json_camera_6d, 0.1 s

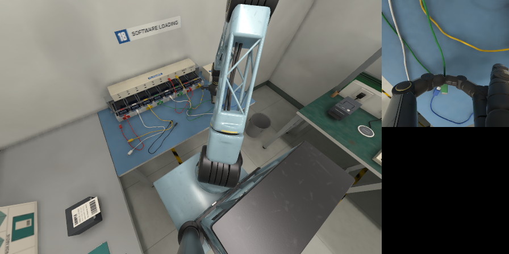R 167 -213 1057, 0 46 89, -5 -89 46, 0, tips 0 -13 158, 30 112 168, 0 7 161, -30 106 170. Base. Camera 1631, 0 -53 -85
{"arm": {"position": [0.167, -0.213, 1.057], "rotation": [-0.999, 0.046, -0.028, -0.054, -0.885, 0.462], "gripper": 0.000, "thumb": [0.000, -0.013, 0.158], "index": [0.030, 0.112, 0.168], "middle": [0.000, 0.007, 0.161], "ring": [-0.030, 0.106, 0.170]}, "base": [0.000, 0.000, 0.000]}

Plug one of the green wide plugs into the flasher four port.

{"arm": {"position": [0.160, -0.211, 1.046], "rotation": [-0.999, 0.046, -0.028, -0.054, -0.885, 0.463], "gripper": 0.000, "thumb": [0.000, -0.006, 0.154], "index": [0.030, 0.111, 0.169], "middle": [0.000, -0.004, 0.154], "ring": [-0.030, 0.100, 0.173]}, "base": [0.000, 0.000, 0.000]}
